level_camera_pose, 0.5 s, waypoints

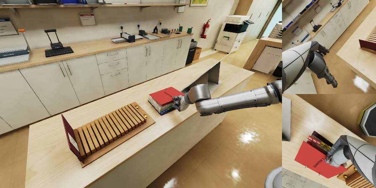R 217 505 586, -45 32 83, 15 95 -28, 0, tips 17 42 134, 18 59 135, 7 49 68, -11 46 60. L -574 209 158, 0 100 0, 25 0 -97, 104, tips 9 10 133, 25 -112 135, 6 -113 135, -11 -113 131. Base. Head -14 38. Camera 587, 0 62 79, 100 0 0
R554626396455532583515595472000t500500500i500500500m500500500r500500500 L356552290500600500525500403104t500500500i500500500m500500500r500500500 B500500500 E500500

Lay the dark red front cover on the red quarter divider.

R558625389456537582518593467000t500498500i500502499m500499503r500499503 L357552290
